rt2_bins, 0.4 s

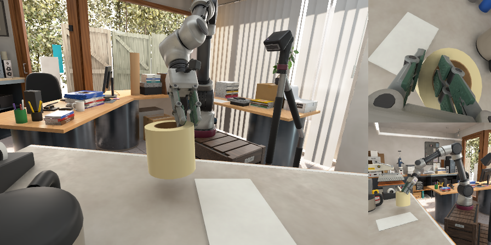R 707 337 1091, 25 62 -75, 93 -37 1, 27. Camera 1059 748 1229, -61 -74 -26, -78 63 4

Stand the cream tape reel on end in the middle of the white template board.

0 101 197 125 127 129 149 255
